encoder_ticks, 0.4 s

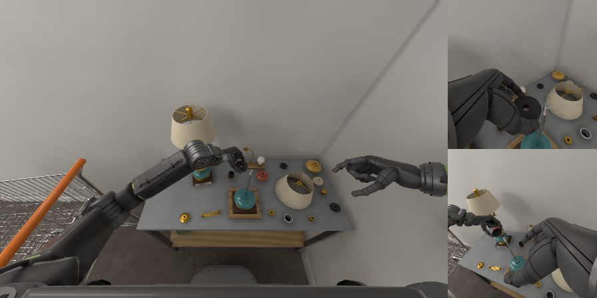R joints -45 56 62 132 -64 70 -151, 318 -300 485, -14 77 -62, 99 9 -11, 38, tips 13 5 105, 12 74 105, 5 36 62, -9 34 55, -18 33 50. L joints 41 26 -56 110 44 -57 60, 471 -69 339, -19 -60 -78, -95 31 -1, 28, tips 14 -10 104, 13 -63 105, 6 -38 53, -8 -36 47, -19 -35 42. Torso joints 878. Base. Head 0 48. Camera 131 -2 807, 67 0 -74, 0 -100 0
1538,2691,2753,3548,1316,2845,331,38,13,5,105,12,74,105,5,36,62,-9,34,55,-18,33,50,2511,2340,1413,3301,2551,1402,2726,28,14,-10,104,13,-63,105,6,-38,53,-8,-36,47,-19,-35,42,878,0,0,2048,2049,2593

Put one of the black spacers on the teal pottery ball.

1538,2691,2753,3550,1315,2844,333,38,12,4,105,12,74,105,5,37,62,-9,34,55,-17,33,50,2523,2272,1385,3292,2490,1371,2779,14,15,-22,103,14,-51,103,6,-38,53,-8,-36,47,-18,-34,43,878,0,0,2048,2049,2593
